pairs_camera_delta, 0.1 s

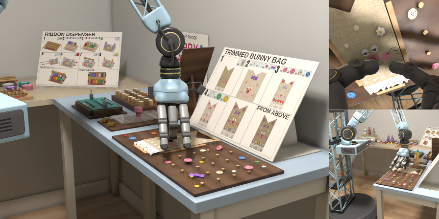R 20 81 1246, 2 98 18, 8 18 -98, 16, tips 0 -21 157, 30 121 160, 0 19 160, -30 121 160. Base. Camera 426, 0 -97 -26

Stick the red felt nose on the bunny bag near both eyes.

position x=+0 y=+5 z=+0 rotation rx=-0.4 ry=-0.1 rz=+0.1 grip=+1 thumb thumb_x=+0 thumb_y=+0 thumb_z=+0 index index_x=+0 index_y=+3 index_z=-2 middle middle_x=+0 middle_y=+0 middle_z=+0 ring ring_x=+0 ring_y=+3 ring_z=-2 | base forward=+0 left=+0 turn_left=+0.0
